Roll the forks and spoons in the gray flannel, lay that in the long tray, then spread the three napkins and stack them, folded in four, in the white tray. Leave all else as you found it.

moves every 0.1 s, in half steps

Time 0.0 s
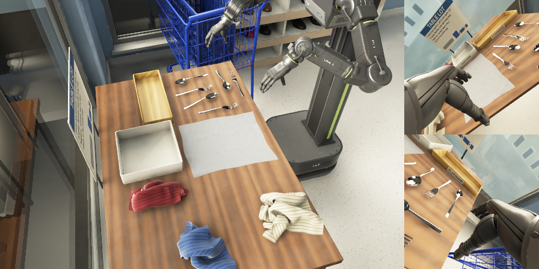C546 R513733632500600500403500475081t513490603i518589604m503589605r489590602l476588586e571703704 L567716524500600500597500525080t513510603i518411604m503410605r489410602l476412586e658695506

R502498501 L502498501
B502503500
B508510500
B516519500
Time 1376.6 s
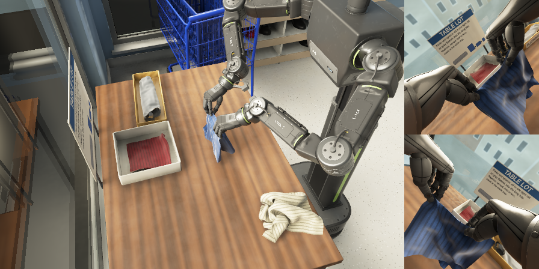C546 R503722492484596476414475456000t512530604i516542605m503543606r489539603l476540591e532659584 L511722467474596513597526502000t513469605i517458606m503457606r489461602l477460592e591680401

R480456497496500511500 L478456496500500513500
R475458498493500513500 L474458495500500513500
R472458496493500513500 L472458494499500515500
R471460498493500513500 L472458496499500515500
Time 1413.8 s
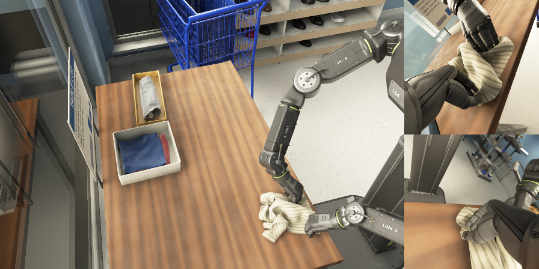C546 R578768423501600499586498449008t512524605i518545606m503545605r489544603l476549592e587679482 L591768389497600501596503473006t512475605i517455606m503458606r489453602l477453592e655684334

Rt500508499i500493498m500495500r500494499l501493499 Lt500492499i500507498r500505500l500505500
Rt500508500m500495500l500494500 Lt500493499r500505500l500506500
Rt500506500m500496500 Lt501497500i500501500r500506500
R501502503t500507500l500497500 Lt502488496i499505498m501504498r500504500
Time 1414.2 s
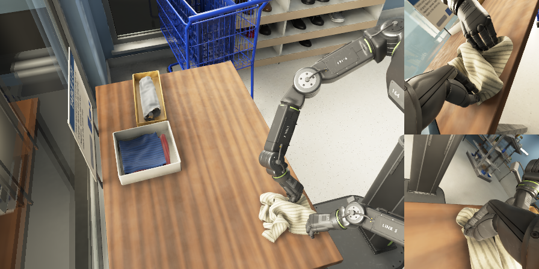C546 R578768423501600499586498449000t512530605i518539605m503539606r489539602l476541592e587679482 L591768389497600501596503473000t512472605i518459605m503461606r489460602l476459592e655684334

Rt500509499 Lt503479492i499510496m501507497
Rt500510499 L502502501t503474489i499513494m501508496
R502502501t501511497i499497499m500498499
Rt502518492i499491496m501495497 L502500501t503473489i498513494
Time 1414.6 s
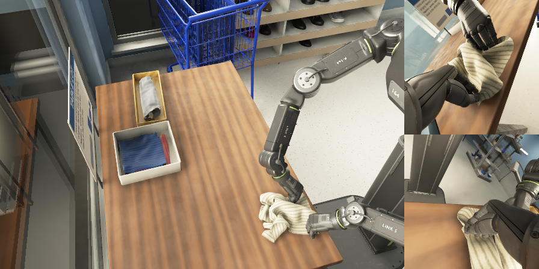C546 R578768423502600499586498449000t512534606i518541605m503538606r489538602l476540592e587679482 L591768389497600501596503473000t511471605i516459605m503461606r489462602l476460592e655684334

R504500501t504528488i498485493m501493496
Rt504527487
Rt504525489
Lt504474488
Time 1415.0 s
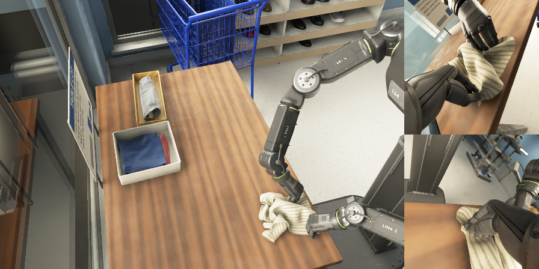C546 R578768423502600499586498449000t512539604i518541605m504538605r489538602l477540592e587679482 L591768389497600501596503473000t512470605i518460605m503461606r489462602l476460592e655684333

R501498503 Li498514493
hold
Rt504524488
hold
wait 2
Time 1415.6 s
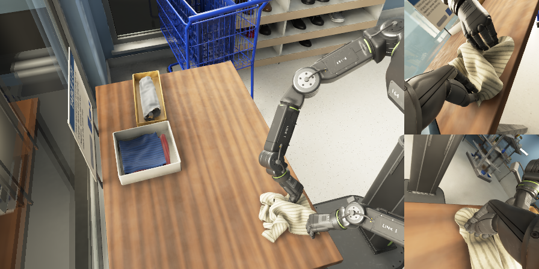C546 R578768423502600499586498449000t512539604i518541605m504538605r489538602l477540592e587679482 L591768389497600501596503473000t511470605i517459605m503461606r489462602l476460592e655684333

hold
R501500503
R501500504
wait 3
R501496503 L502498501
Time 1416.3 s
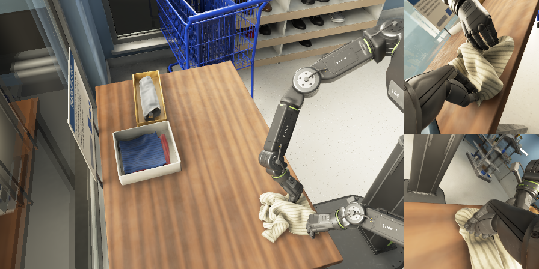C546 R578768423502600499586498449000t512539604i518541605m504538605r489538602l477540592e587679482 L591768389497600501596503473000t511470605i517459605m503461606r489462602l476460592e655684333

R501494503t504522489 L502494501t504476490i499514494
R501488503t503521490i498486494m500494497 L502490501t504477490i499513494m501507496
R503482503500498500500t503520491i498487494 L499484502t503478491
R503476505t503520491m500495497 L499476502
